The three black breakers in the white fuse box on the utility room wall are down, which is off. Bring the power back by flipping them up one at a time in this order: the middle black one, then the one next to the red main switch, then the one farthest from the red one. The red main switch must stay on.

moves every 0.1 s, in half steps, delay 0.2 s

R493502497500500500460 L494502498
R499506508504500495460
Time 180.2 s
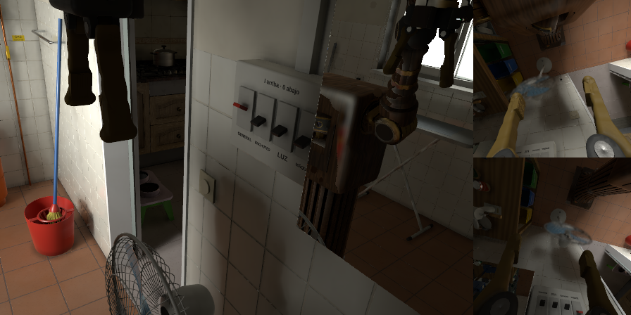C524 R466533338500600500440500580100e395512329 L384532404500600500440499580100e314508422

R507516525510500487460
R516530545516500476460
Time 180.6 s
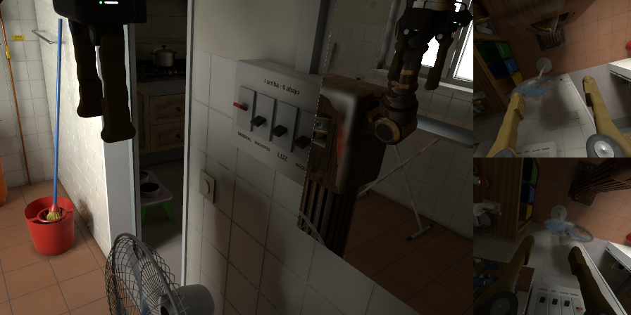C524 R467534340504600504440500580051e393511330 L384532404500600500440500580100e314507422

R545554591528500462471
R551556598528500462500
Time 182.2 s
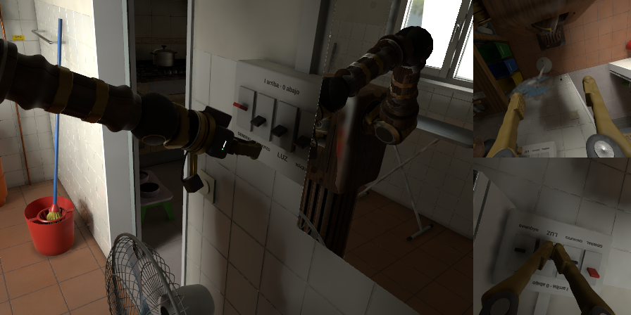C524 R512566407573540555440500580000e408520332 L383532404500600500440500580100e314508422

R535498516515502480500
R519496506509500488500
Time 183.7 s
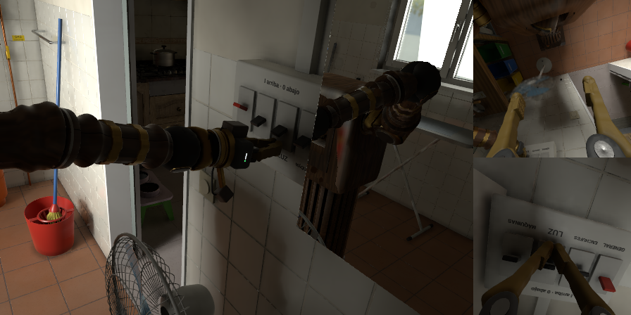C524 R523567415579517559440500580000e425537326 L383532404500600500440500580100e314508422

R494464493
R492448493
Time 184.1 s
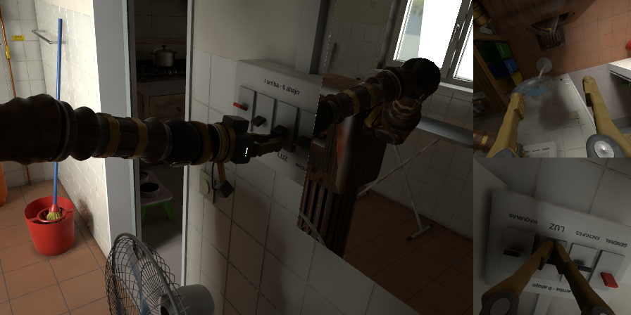C524 R523564415579518559440500580000e424536326 L384532404500600500440500580100e314508422

hold
R491496494
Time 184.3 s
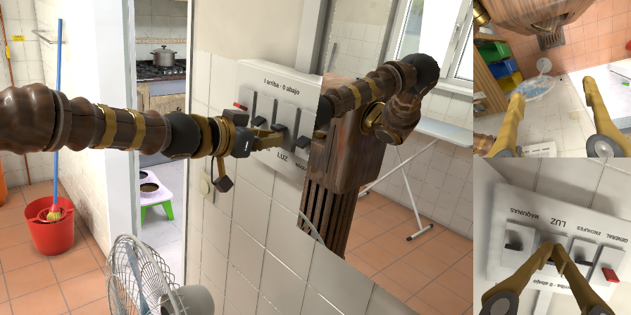C524 R522560415579517559440500580000e422533327 L384532404499600500440499580100e314508422

R491516496
R485534505
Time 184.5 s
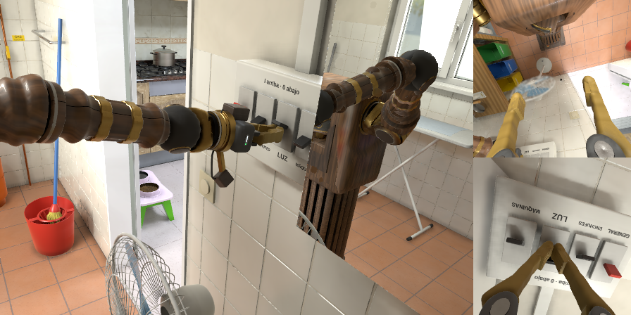C524 R522560415579519559440500580000e420532328 L384532405500600500440500580100e314508422

R476550516
R469546535
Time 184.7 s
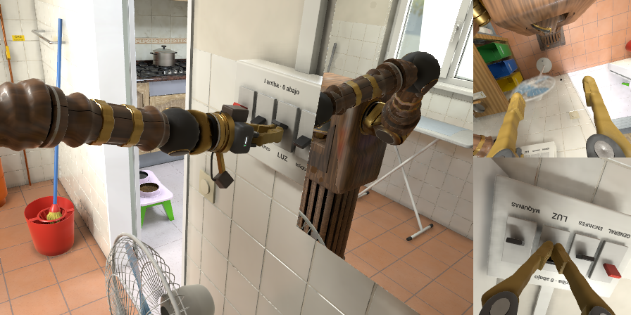C524 R522560415579517559440500580000e421532327 L384532404500600500440500580100e314508422

R461532549e513532570
R458510552
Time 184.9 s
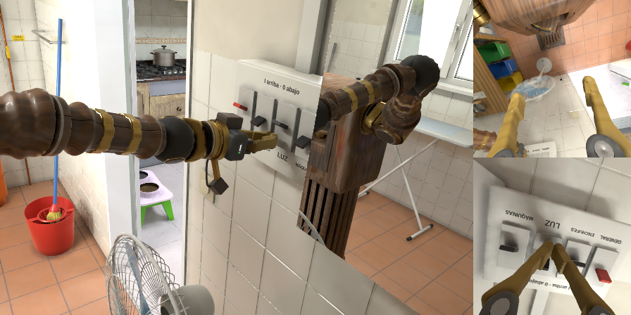C524 R520565417579517559440500580000e423534327 L383532404500600500440500580100e314508422

R461494543
R475474524
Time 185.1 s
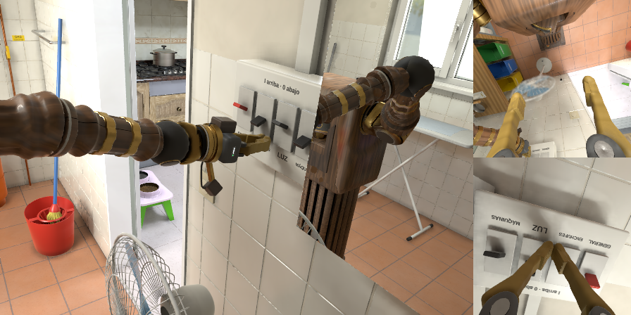C524 R518567421579517559440500580000e423535329 L384532404500600500440500580100e314508422

R489462506
R496454494
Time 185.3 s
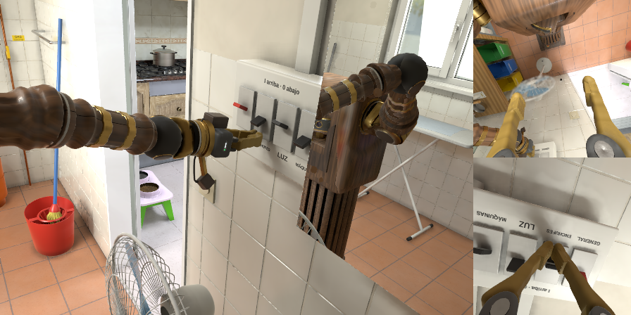C524 R513567427579517559440500580000e422534333 L383532404500600500440500580100e314508422

R495448491
R495444491
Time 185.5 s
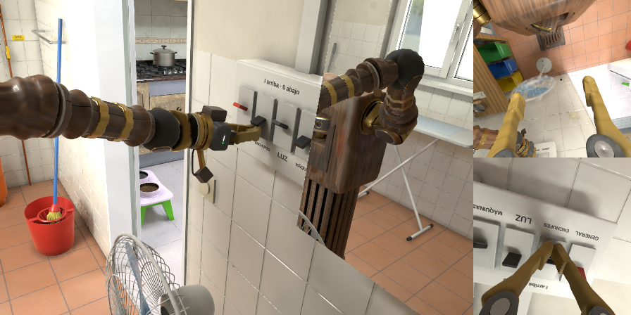C524 R513565427579518559440500580000e420532335 L384532404500600500440500580100e314508422

R493460491
R494498489
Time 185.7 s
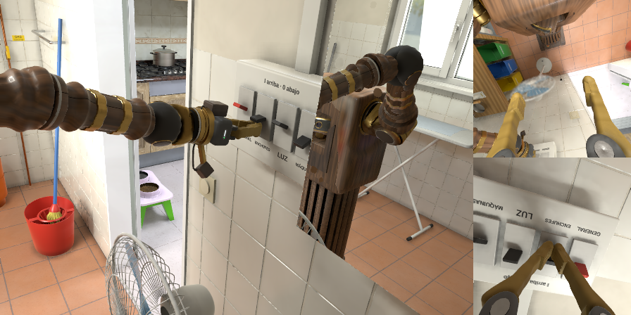C524 R513561427579518559440500580000e418530336 L384532404499600500440499580100e314508422

R495516485
R504534474
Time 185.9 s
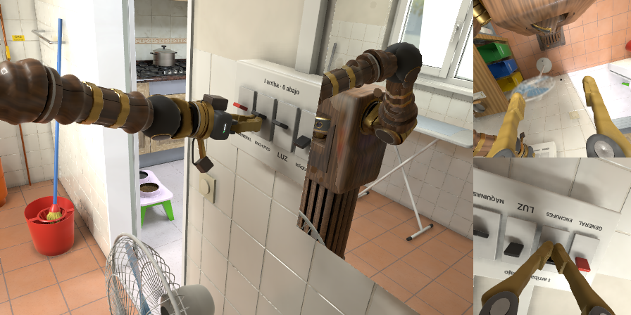C524 R513560427579518559440500580000e416529336 L384532404500600500440500580100e314508422

R515550457
R541544435
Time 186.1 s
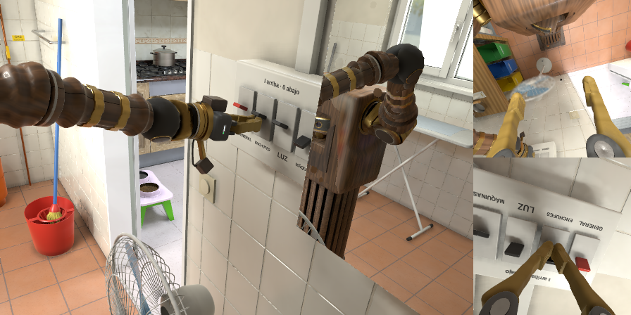C524 R513560427579517559440500580000e417529335 L384532405500600500440500580100e314507422

R561532412
R570514401
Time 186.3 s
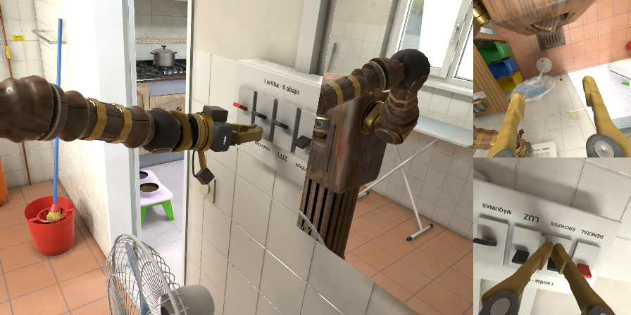C524 R515565423579517559440500580000e420532332 L383532404500600500440500580100e314507422

R565504401
R553494422
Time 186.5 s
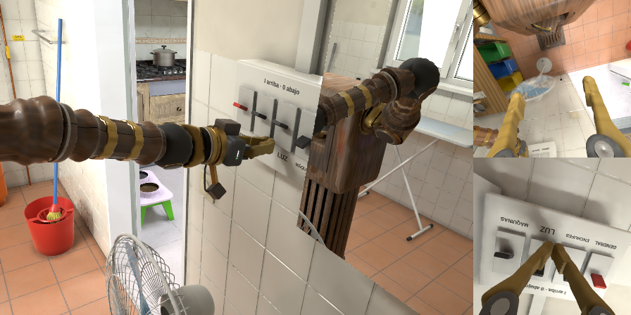C524 R521568415579517559440500580000e424536327 L384532405500600500440500580100e314507422

R539488447
R519474473
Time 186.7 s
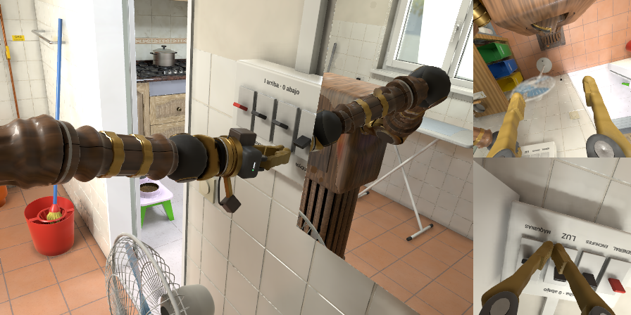C524 R527568407579517559440500580000e426539321 L383532404500600500440500580100e314507422

R505462487
R494454493
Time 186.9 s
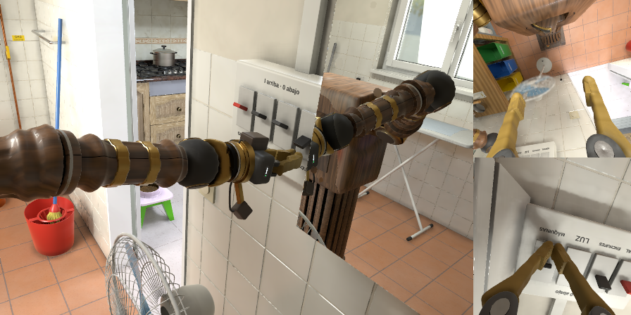C524 R531567403579517559440500580000e427541318 L384532404500600500440500580100e314507422

R490456492
R490456492
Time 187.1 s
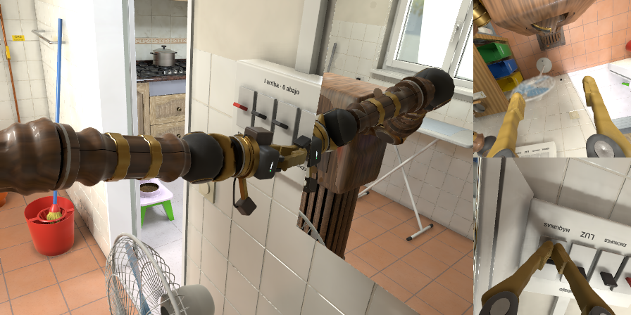C524 R532565402579518559440500580000e427540319 L384532404500600500440500580100e314508422

hold
R493492495
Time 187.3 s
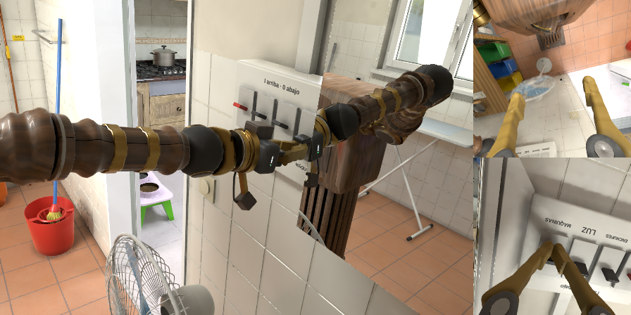C524 R532560402579517559440500580000e425538319 L384532404500600500440499580100e314508422

hold
hold
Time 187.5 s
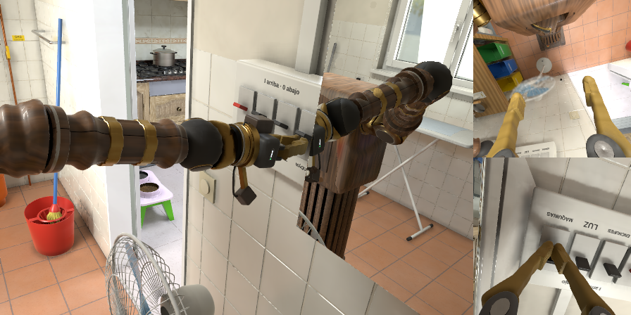C524 R531560402579518559440500580000e424537320 L384532404500600500440500580100e314508422

R480496485
R464500472
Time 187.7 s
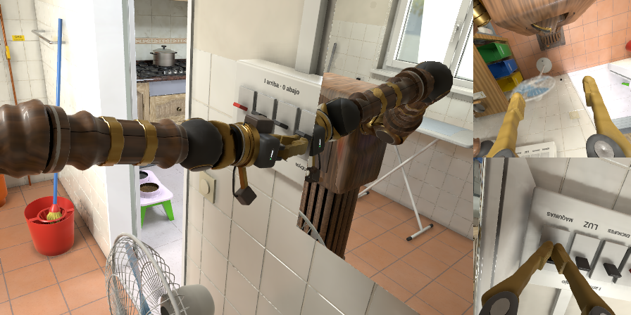C524 R531560402579518559440500580000e424537320 L384532404500600500440500580100e314508422

R439504454
R420508436e491496447
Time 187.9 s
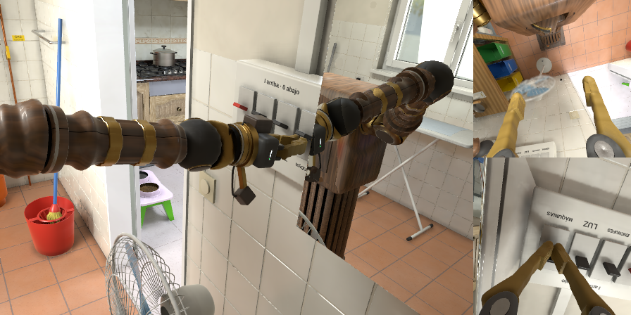C524 R530559401579517559440500580000e424536319 L384532405500600500440500580100e314508422

R408506429
R405504425500500500540
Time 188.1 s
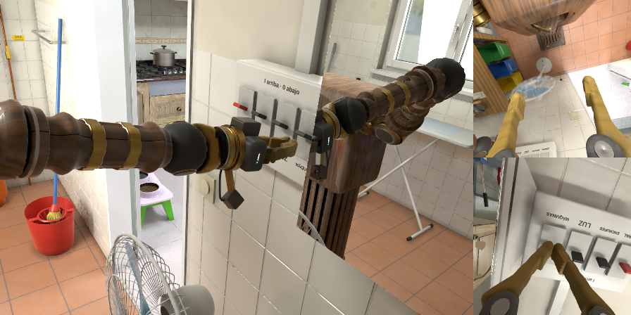C524 R526560399579517559440500580000e422535314 L383532405500600500440500580100e314507422

R414502435500500500540
R427500445499500502540
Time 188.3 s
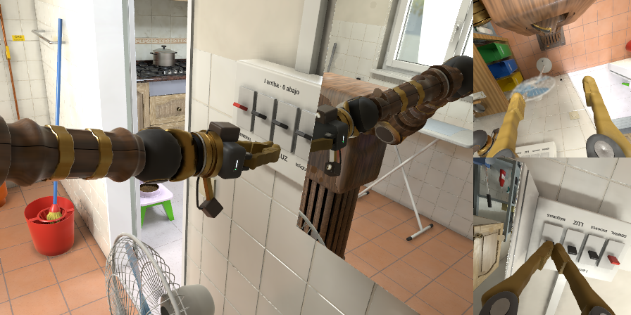C524 R516560391579516559440500580000e419533304 L384532404500600500440500580100e314507422

R449500460499500502540
R466500471497500501540
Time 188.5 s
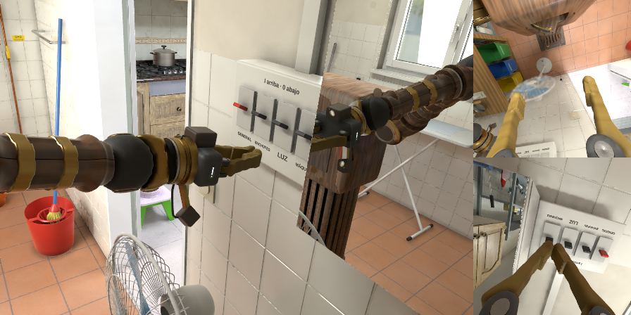C524 R509560386579516559440500580000e415532295 L383532404500600500440500580100e314507422

R481500484497500501540
R489500489500500500540
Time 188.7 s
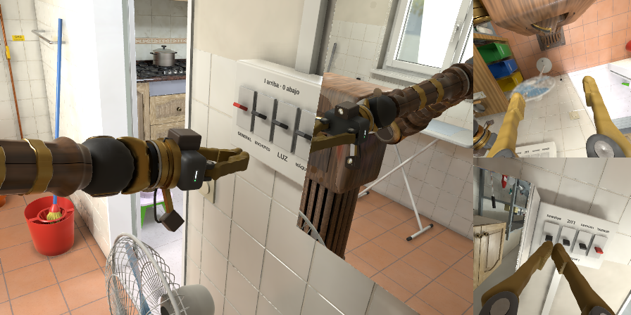C524 R505560383579516559440500580005e411531290 L383532404500600500440500580100e314507422

R493498495500500500540
R495498496500500500540
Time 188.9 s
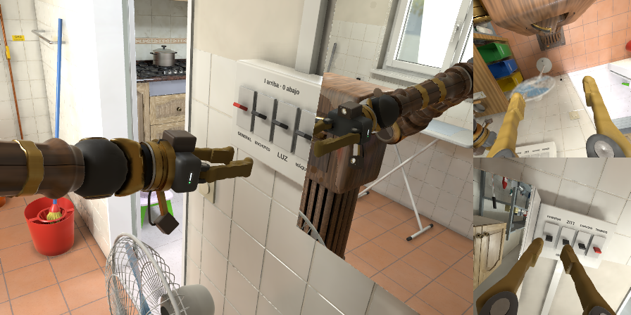C524 R504561382579517559440500580032e410530289 L383532404500600500440500580100e314507422

R497496497500500500534
hold
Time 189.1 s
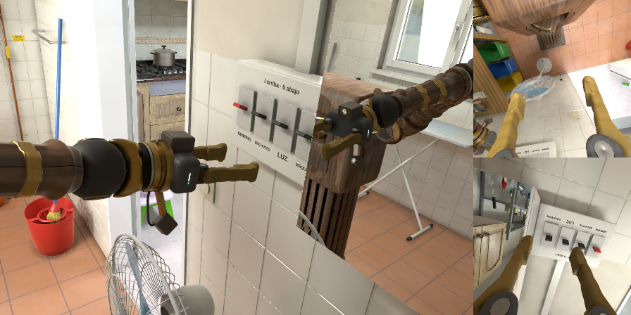C524 R503561381579517559440500580066e410531288 L383532404500600500440500580100e314507422

hold
hold
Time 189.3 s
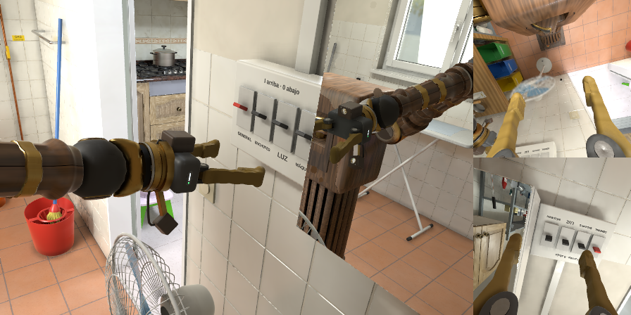C524 R503561382579517559440500580100e410530289 L383532404500600500440500580100e314507422

R496498494
hold
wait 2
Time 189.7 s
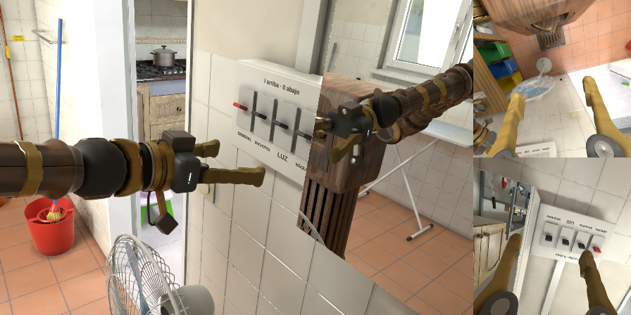C524 R503561382579517559440500580100e410531289 L383532404500600500440500580100e314507422

hold
hold
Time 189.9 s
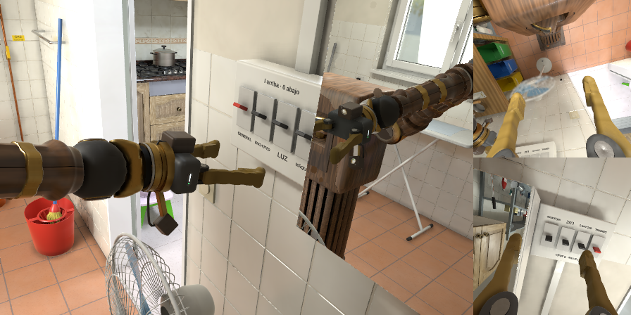C524 R503561381579517559440500580100e410531288 L383532404500600500440500580100e314507422

hold
hold
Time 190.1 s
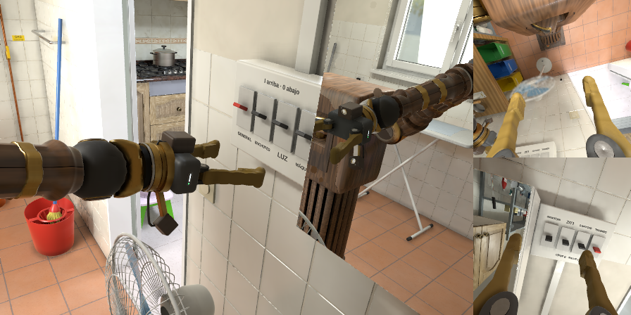C524 R503561381579517559440500580100e410531288 L383532404500600500440500580100e314507422

hold
hold
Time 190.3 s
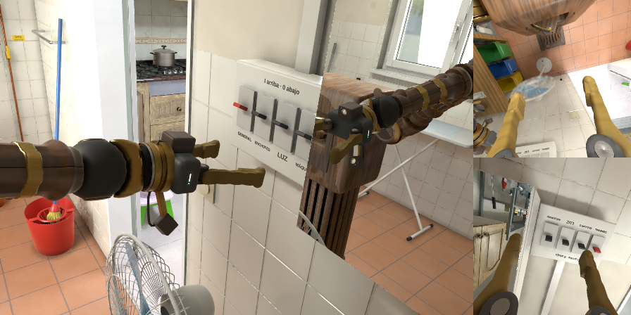C524 R503561381579517559440500580100e410531288 L383532404500600500440500580100e314507422

hold
hold
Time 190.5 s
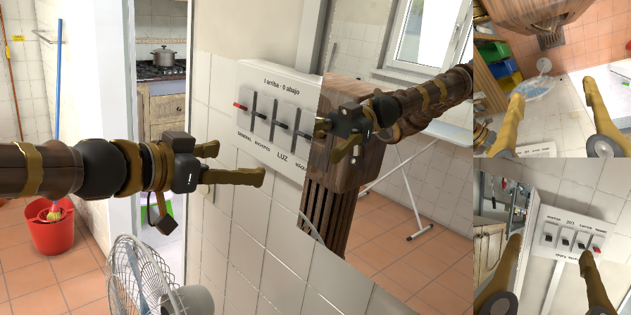C524 R503561381579517559440500580100e410531288 L383532404500600500440500580100e314507422

done
